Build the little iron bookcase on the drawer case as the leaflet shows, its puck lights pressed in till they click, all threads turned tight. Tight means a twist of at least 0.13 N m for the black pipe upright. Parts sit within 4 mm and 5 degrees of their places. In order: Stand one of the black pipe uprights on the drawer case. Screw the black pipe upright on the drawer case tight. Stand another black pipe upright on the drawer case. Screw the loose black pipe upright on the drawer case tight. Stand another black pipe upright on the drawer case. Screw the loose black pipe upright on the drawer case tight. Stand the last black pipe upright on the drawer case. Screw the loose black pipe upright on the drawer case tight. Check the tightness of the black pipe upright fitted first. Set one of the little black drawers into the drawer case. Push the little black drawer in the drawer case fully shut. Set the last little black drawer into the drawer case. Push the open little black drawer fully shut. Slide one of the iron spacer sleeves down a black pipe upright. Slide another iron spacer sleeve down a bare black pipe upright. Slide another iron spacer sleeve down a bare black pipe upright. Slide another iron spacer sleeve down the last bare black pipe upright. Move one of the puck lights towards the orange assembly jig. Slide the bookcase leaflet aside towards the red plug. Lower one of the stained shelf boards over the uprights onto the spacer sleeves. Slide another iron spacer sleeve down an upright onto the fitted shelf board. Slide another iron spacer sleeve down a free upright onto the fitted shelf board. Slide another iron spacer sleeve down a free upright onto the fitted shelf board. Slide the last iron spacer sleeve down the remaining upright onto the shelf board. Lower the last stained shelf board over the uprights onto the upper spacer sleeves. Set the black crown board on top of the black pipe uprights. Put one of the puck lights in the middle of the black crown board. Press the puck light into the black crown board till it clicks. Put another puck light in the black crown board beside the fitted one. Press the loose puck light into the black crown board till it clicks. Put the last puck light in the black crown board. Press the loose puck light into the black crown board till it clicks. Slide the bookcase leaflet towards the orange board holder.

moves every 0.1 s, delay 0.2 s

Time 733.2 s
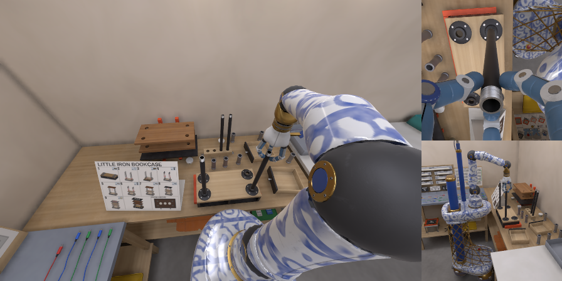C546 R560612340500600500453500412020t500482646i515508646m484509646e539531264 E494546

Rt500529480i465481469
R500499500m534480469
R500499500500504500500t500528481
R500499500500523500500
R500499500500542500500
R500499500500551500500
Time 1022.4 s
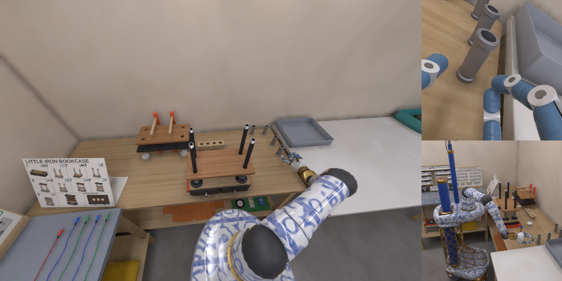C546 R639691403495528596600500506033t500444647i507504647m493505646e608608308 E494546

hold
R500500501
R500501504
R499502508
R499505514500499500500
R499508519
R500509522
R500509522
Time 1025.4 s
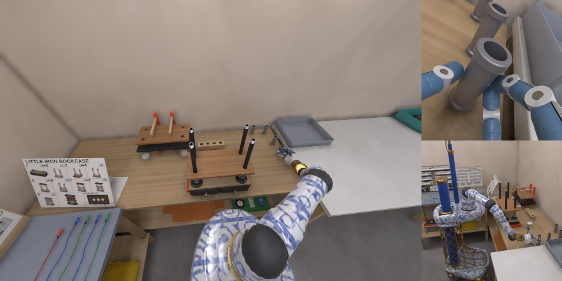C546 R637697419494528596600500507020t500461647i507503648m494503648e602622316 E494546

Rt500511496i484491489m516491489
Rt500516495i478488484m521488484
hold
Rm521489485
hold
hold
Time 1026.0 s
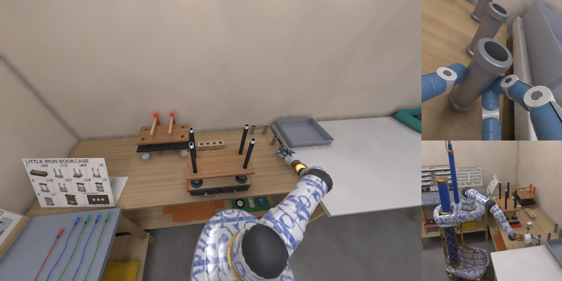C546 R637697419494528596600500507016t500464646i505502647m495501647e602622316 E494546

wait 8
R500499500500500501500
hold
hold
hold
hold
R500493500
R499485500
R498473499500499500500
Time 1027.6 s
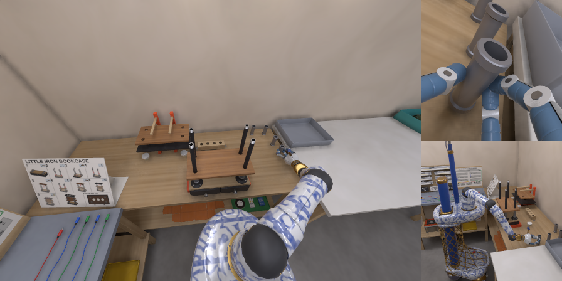C546 R637697419494528596600500507016t500464646i505502647m495501647e602622316 E494546

R495464499500498500500
R486458497500496500500
R478455495500494500500
R473454494500493500500
R471454495499492500500
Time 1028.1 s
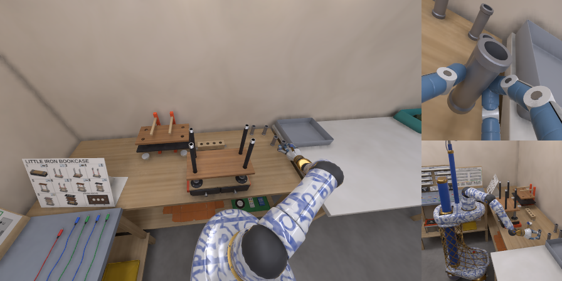C546 R633682418491528596600500509016t500464646i505502647m495501647e602606315 E494546

R470455495499491500500
R470455494500491500500
R470455493500491501500
R469455493500491501500e486464488
R469456492500491500500
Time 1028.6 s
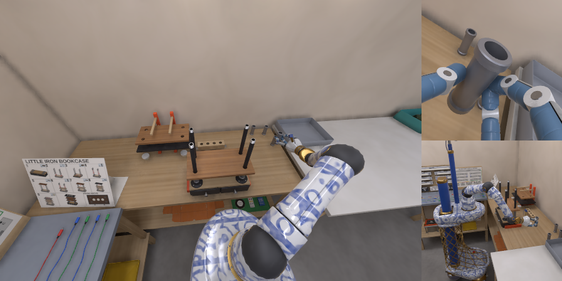C546 R618658415479529593597499522016t500464646i505502647m495501647e597581312 E494546

R469455491500491500500
R468456491500492501500
R468458491500492501500
R468458490500491500500
R467458489500491500500
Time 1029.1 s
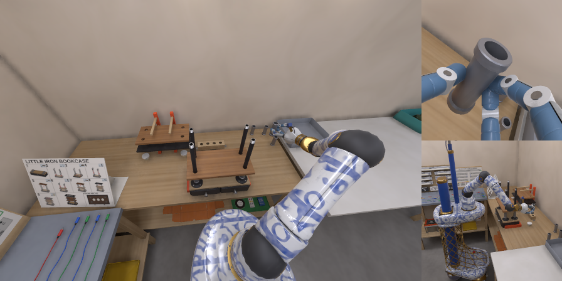C546 R601635410466529589593500536016t500464646i505502647m495501647e587562305 E494546

R466458488499492500500
R466459488499492500500
R466460487500492500500
R465460487500492501500
R465459487500492501500
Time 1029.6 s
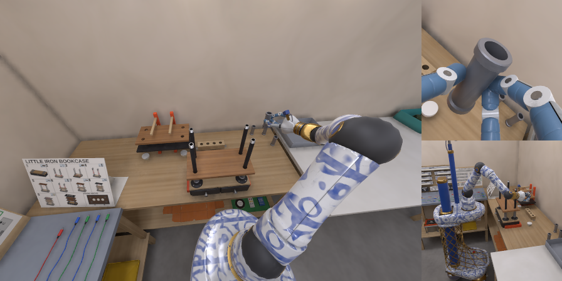C546 R583612404454530583587499549015t500464646i505502647m495501647e573547297 E494546

R465460487500492500500
R464462486500492500500
R463467486500490501500
R461482486499487501500
R461497487499486500500
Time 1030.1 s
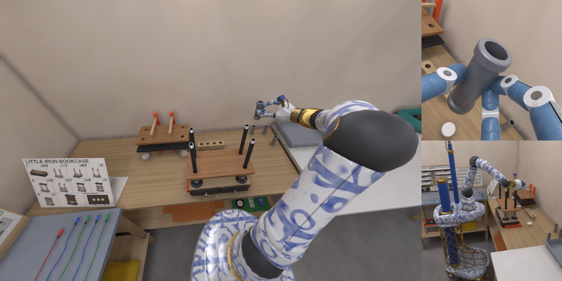C546 R563591396443530576580499560016t500464646i505502647m495501647e559537287 E494546

R470506491500488500500
R481509494500491500500
R492506497500495500500
hold
hold
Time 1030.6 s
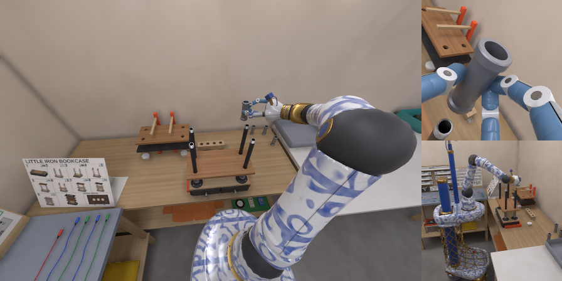C546 R546589390429531563566500575016t500464646i505502647m495501647e555536286 E494546

hold
R505502496501500502500
R510504491502500503500
R513504489503500503500
R512504490503500503500
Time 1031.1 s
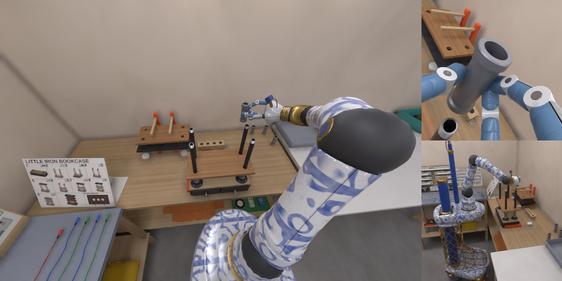C546 R546590389427529562565500576016t500464646i505502647m495501647e556536286 E494546

R508505493
R505506496501500501500
R502505498
R500503500
R500503500e505502500
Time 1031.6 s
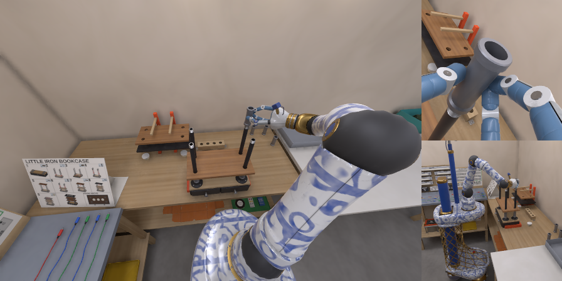C546 R551593385426524563565499576016t500464646i505502647m495501647e559537286 E494546

R500505500
R500506499
R499506500
R500503500
hold
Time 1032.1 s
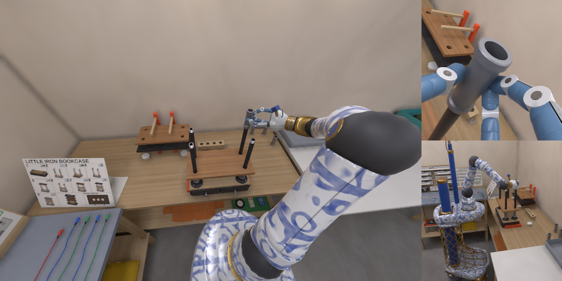C546 R551596385426525563565499576016t500464646i505502647m495501647e560538287 E494546

hold
hold
R500514500
R500530500
R500540500
R500545499
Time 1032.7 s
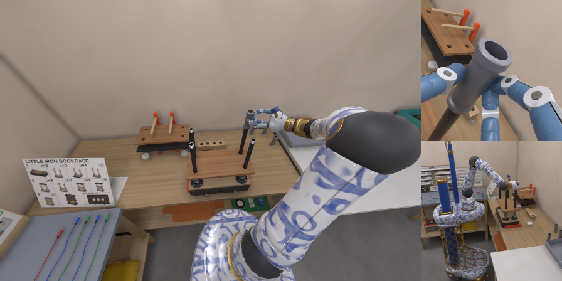C546 R551599385426525563565499576016t500464646i505502647m495501647e562538288 E494546

R500547499
R500548500
R500547500
R500547499e525526519
R500544499
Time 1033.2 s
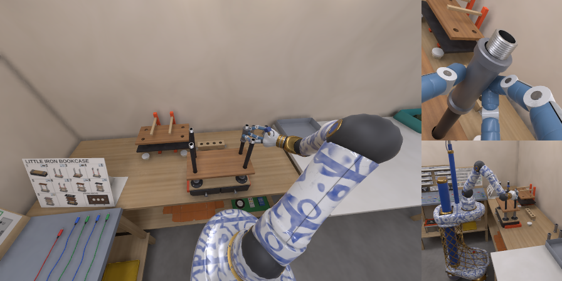C546 R551624385426524563565499576015t500464646i505502647m495501647e573547298 E494546

R500540499
R499529500
R500517500
R500507499
R500502500
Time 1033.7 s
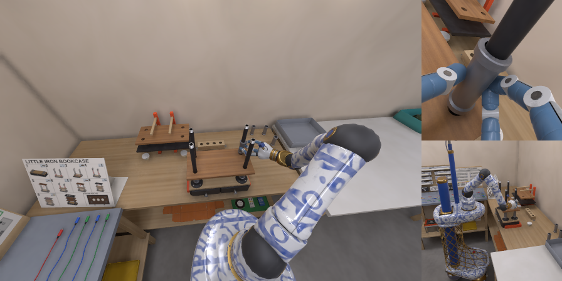C546 R551646385426524563565499576015t500464646i505502647m495501647e584561307 E494546

R500501500
hold
R500501500500500500500t500493500i496499497m503500498
Rt500485501i501502500m498503500
Rt500485501
Rt500484500m499502500
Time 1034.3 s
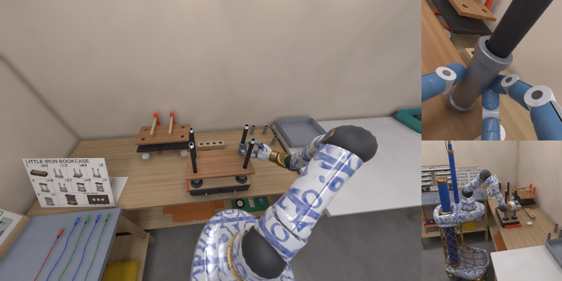C546 R551648385426524563565500576018t500461646i507502647m495502647e584562308 E494546

hold
Rt500496499
hold
Rt500501500
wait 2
R505498497
R512496493
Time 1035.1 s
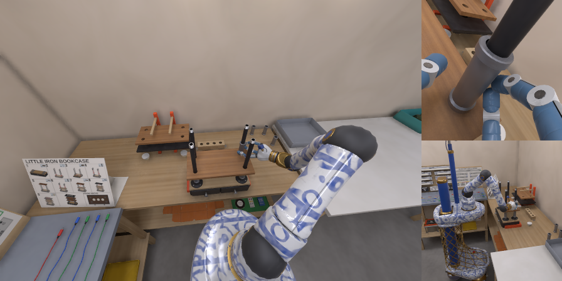C546 R551648385426524563565499576033t500444647i507504647m493504647e585562308 E494546

R522496491500501500500
R531497493500503500500
R538503506499507499500
R540510521498511499500
R541516529498514498500
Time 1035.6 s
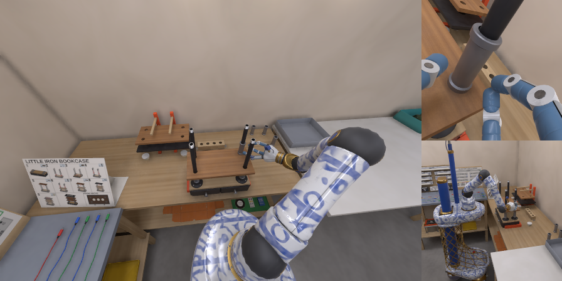C546 R560647382428525564566499575032t500444647i507504647m493504647e586561305 E494546

R541518531498516498500
R540520530498517498500e510518506
R540522530497518498500e510518506
R540523528497519498500
R540524526497519498500
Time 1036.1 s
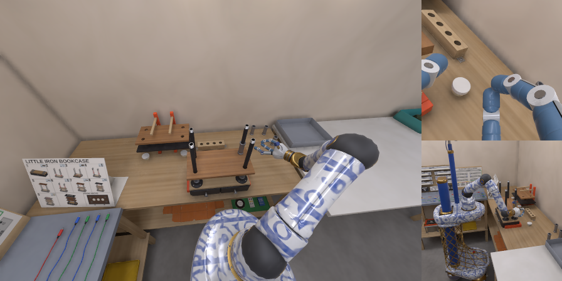C546 R583655396446529579582500557033t500444647i507504647m493504647e592570308 E494546

R539525526497519499500
R538525526497519499500
R536525525497518498500
R535526524497518499500
R533526523497517499500
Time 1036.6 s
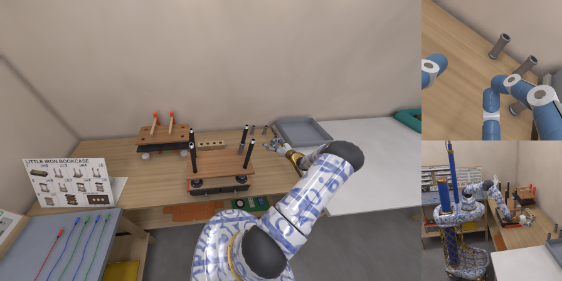C546 R605668411475534590596500527033t500444647i507504647m493504647e595582314 E494546

R531526523497516499500
R530526523497515500500
R528525522497514500500
R522520517498511499500
R515514512499508499500
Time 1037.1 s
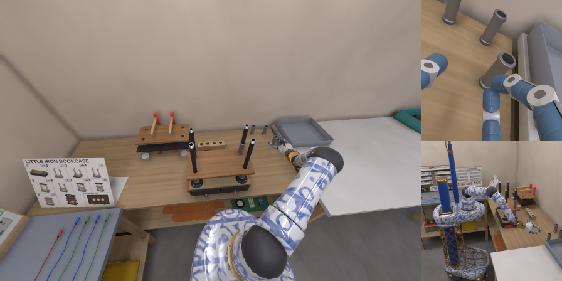C546 R624683424501539592600500499033t500444647i507504647m493504647e596597321 E494546

R507507506499505500500
R502503502
hold
hold
R501502505
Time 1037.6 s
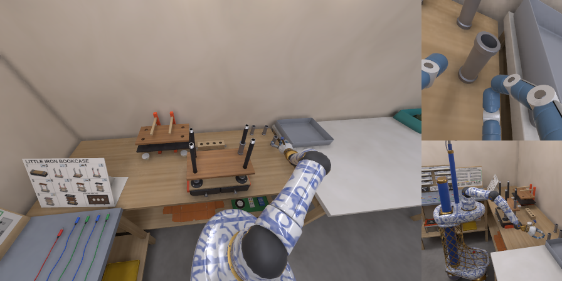C546 R631689429512542590599500487033t500444647i507504647m493504647e595605324 E494546

R502505510
R504510517
R505514522
R503514523
R501512520501501500500
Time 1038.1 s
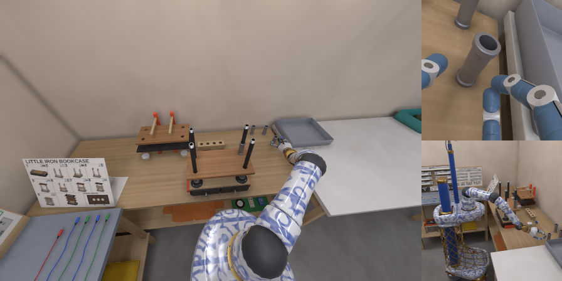C546 R632691434512542590599500487033t500444647i507504647m493504647e594611326 E494546

R499508514
R498503508
R499501503
hold
hold
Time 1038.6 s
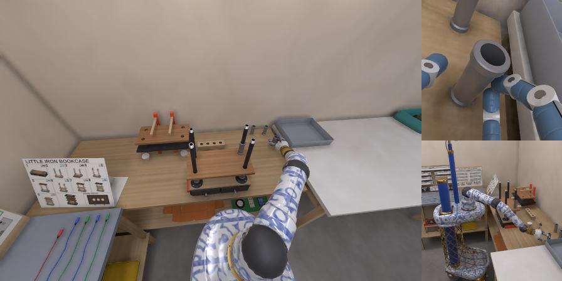C546 R633697443512541590599500487033t500444647i507504647m493504647e589625329 E494546

hold
Rt500506500i496498500m504498500
hold
Rt500505500i496498499
Rt500505500
Rt500505500i497499498
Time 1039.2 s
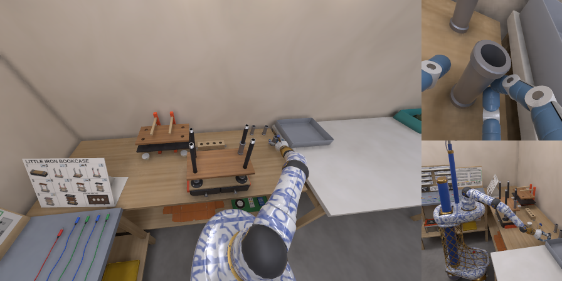C546 R632697443512541590599500486029t500448647i507503648m493503648e589626329 E494546

Rt500505500
Rt500505500
Rt500505500
Rt500505500
Rt500505500
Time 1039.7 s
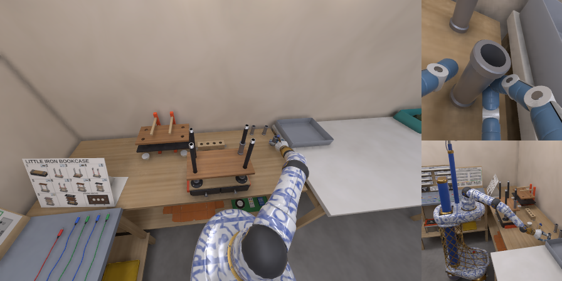C546 R633697443512541590599500486023t500455647i507503648m494502648e589626329 E494546

Rt500505500
Rt500505500
Rt500503499i494497496m507497496
Rt500509498i486493492m514493492
Rt500514496i480489486m520489486
Rt500516495i478489484m522489484
Rt500516495i478489485
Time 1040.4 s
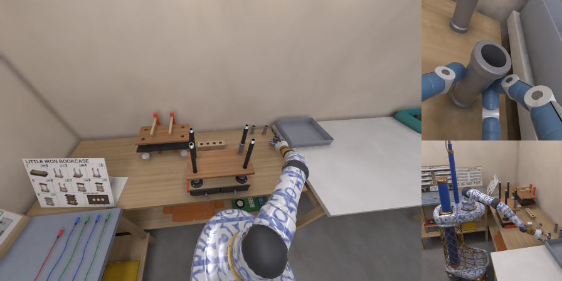C546 R632697443512541590599500486017t500462647i506502647m495501647e589626329 E494546

R500498500
R500492500
R499484500
R497473500500499500500
R494463499500497500500
R486456499500493500500
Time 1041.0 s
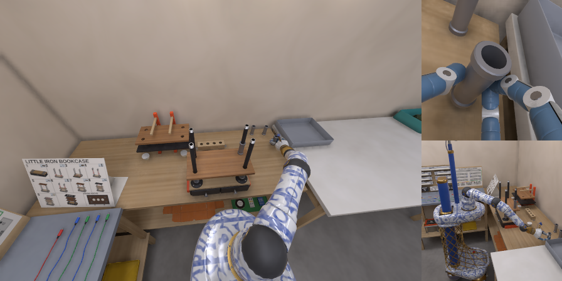C546 R632694443512541590599500486016t500463646i506502647m495501647e589622329 E494546

R477453498500489500500
R472452498500487500500
R471452498500486500500
R470452497500486501500
R470453495500487501500
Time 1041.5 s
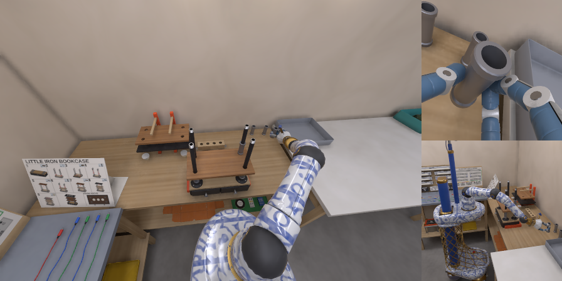C546 R623671442500541591600499500016t500463646i506502647m495501647e590599327 E494546

R471453492500488500500
R472453489500490500500
R473454486500492501500
R473454482500494501500
R473454479
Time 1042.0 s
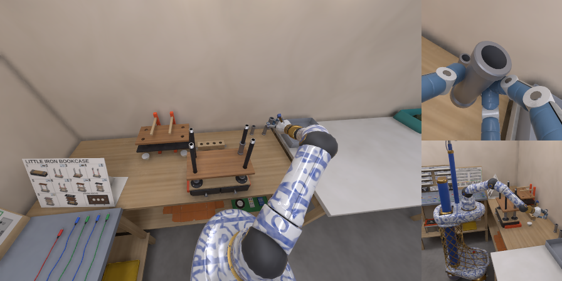C546 R607646439481540590598499521016t500463646i506502647m495501647e584578323 E494546

R474455477499498500500
R475456475
R476457473500500501500
R476457473500501501500
R475457472
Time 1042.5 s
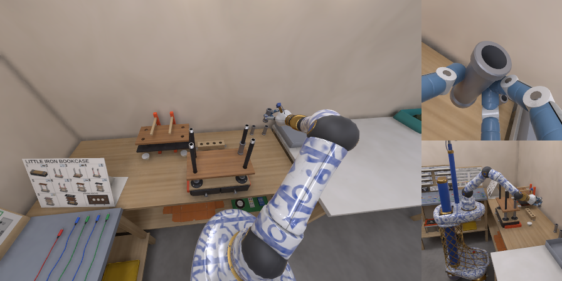C546 R593622427476541588597499526016t500463646i506502647m495501647e573556311 E494546

R475458472499500500500
R475460471499499500500
R474464468500497500500
R474468466500495501500
R473473464499493501500
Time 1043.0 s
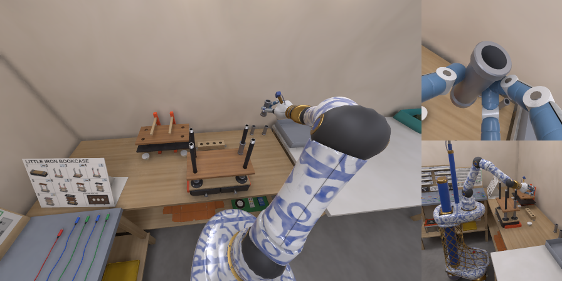C546 R580600412478541589597499525016t500463646i506502647m495501647e558539293 E494546

R473479462499491500500
R473486461500488500500
R473491461500486501500
R474496462500485501500
R477500464500485501500
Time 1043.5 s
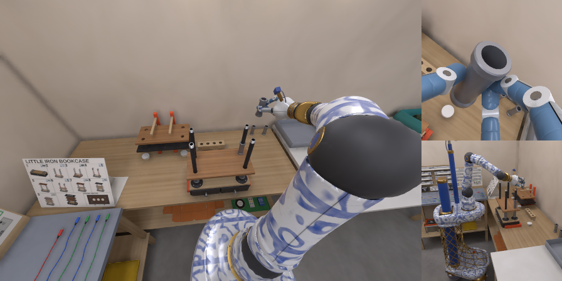C546 R565587392466540585593499538016t500463646i506502647m495501647e545532276 E494546

R486501478499490501500
hold
R499500500500498500500
hold
R500499499
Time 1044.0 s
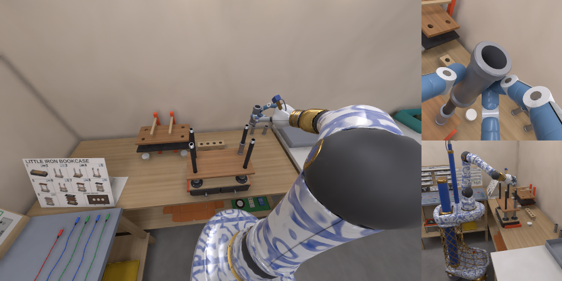C546 R555586377450540577584500554016t500463646i506502647m495501647e540531269 E494546

R499500497499499500500
R491503485500493501500
R483506472500487501500
R483507473500487500500
R488506480500490500500
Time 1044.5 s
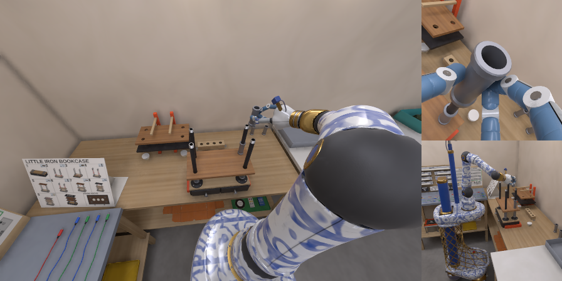C546 R553587375446540574581500559016t500463646i506502647m495501647e540531269 E494546

R494503490500494501500
hold
hold
hold
R505501495499500499500
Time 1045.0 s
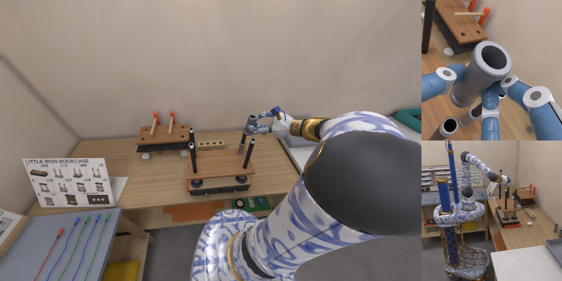C546 R547590366436540566572500570016t500463646i506502647m495501647e540531268 E494546

R510503490498500498500
R511503488498500498500
R511503490498500498500
R508504493
R505505496
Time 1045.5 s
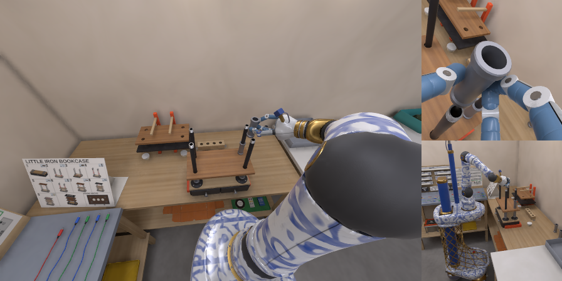C546 R551591362437542565572499570016t500463646i506502647m495501647e540531268 E494546

R502505498499500500500
R500504499
R500504500
R500505500
R500505500
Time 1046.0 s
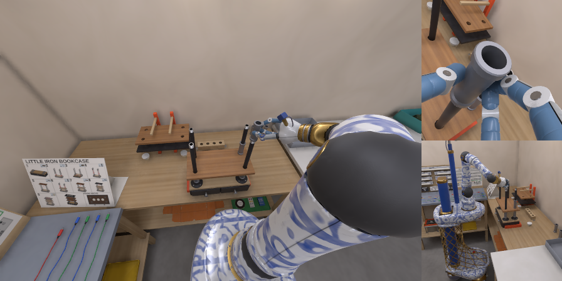C546 R553594360438544564572500570016t500463646i506502647m495501647e540531268 E494546

R500505499
R500503499
R500501500
hold
hold
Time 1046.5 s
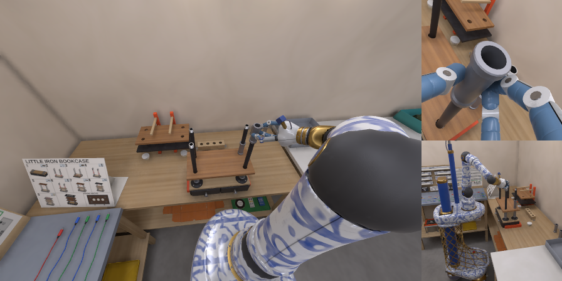C546 R553596360438544564572500570016t500463646i506502647m495501647e541531269 E494546

R500514500
R500529500
R500540500
R500545499
R500547499
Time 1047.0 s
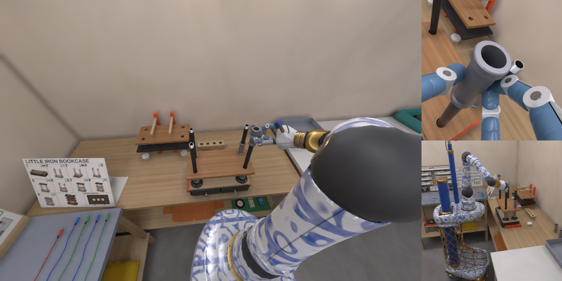C546 R553603360437544564572500570016t500463646i506502647m495501647e544532272 E494546

R500548500e530511523
R500548500
R500547499
R500544500
R500539499
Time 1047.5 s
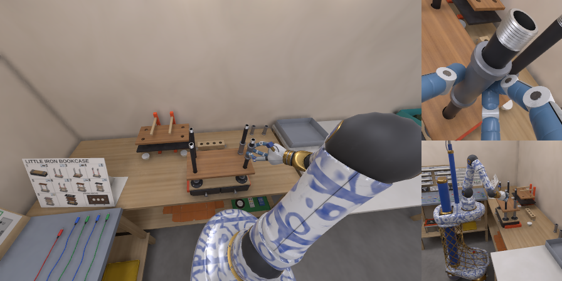C546 R553629360437544564571500570016t500463646i506502647m495501647e559537284 E494546

R500529499
R500517499
R499508500
R500502500
Rm521489485
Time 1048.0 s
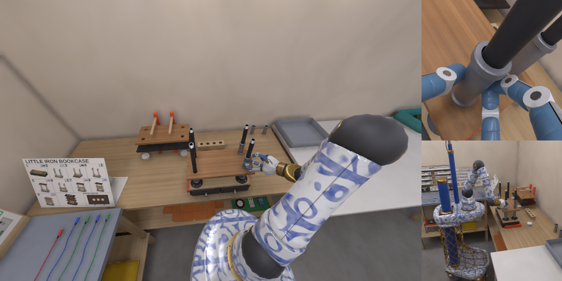C546 R553647360437544564571500570016t500463646i506502647m495501647e571545295 E494546

hold
Rt500493500i495499497m504499497
Rt500485501i502503499m497503500
R499501500t500485501
Rt500484500i500501499
hold
